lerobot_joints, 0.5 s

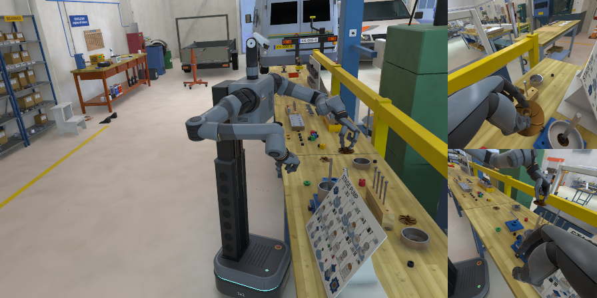R joints -39 75 35 119 123 -78 -36, 332 -381 283, -32 27 -91, 64 77 0, 24, tips 17 26 124, 25 67 125, 6 67 125, -13 40 66. L joints 58 36 -62 111 42 -66 85, 555 -98 310, -12 -42 -90, -99 14 6, 7, tips 16 -30 124, 25 -62 125, 6 -45 64, -14 -42 57. Torso joints 800. Base. Camera 701 -1641 933, -43 82 -38, 90 43 -7
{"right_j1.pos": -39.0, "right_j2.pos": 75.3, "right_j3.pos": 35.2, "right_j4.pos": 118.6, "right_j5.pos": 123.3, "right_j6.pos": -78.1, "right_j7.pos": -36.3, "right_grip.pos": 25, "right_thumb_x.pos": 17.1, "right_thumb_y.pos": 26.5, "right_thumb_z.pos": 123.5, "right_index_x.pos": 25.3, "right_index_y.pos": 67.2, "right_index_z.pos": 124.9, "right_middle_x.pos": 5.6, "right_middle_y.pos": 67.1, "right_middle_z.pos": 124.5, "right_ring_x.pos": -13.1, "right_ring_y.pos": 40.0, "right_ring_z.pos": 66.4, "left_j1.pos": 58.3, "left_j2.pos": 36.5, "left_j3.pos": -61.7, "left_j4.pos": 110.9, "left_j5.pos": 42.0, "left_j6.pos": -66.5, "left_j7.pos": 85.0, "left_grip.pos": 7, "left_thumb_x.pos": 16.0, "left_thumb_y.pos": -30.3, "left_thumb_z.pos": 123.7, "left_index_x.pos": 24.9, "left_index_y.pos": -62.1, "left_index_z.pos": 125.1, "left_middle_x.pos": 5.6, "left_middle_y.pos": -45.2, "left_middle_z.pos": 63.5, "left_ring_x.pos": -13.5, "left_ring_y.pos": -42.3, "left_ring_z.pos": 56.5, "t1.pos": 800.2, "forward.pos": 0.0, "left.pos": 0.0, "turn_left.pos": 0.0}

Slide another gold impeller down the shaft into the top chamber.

{"right_j1.pos": -39.0, "right_j2.pos": 75.3, "right_j3.pos": 35.2, "right_j4.pos": 118.6, "right_j5.pos": 123.2, "right_j6.pos": -78.1, "right_j7.pos": -36.3, "right_grip.pos": 25, "right_thumb_x.pos": 17.1, "right_thumb_y.pos": 26.4, "right_thumb_z.pos": 123.5, "right_index_x.pos": 25.1, "right_index_y.pos": 68.0, "right_index_z.pos": 124.8, "right_middle_x.pos": 5.6, "right_middle_y.pos": 67.7, "right_middle_z.pos": 124.5, "right_ring_x.pos": -13.1, "right_ring_y.pos": 40.0, "right_ring_z.pos": 66.5, "left_j1.pos": 59.3, "left_j2.pos": 32.5, "left_j3.pos": -63.9, "left_j4.pos": 114.1, "left_j5.pos": 40.0, "left_j6.pos": -69.3, "left_j7.pos": 87.8, "left_grip.pos": 0, "left_thumb_x.pos": 17.7, "left_thumb_y.pos": -39.0, "left_thumb_z.pos": 121.7, "left_index_x.pos": 24.0, "left_index_y.pos": -53.2, "left_index_z.pos": 122.3, "left_middle_x.pos": 5.6, "left_middle_y.pos": -45.2, "left_middle_z.pos": 63.5, "left_ring_x.pos": -13.4, "left_ring_y.pos": -42.3, "left_ring_z.pos": 56.5, "t1.pos": 800.4, "forward.pos": 0.0, "left.pos": 0.0, "turn_left.pos": 0.0}
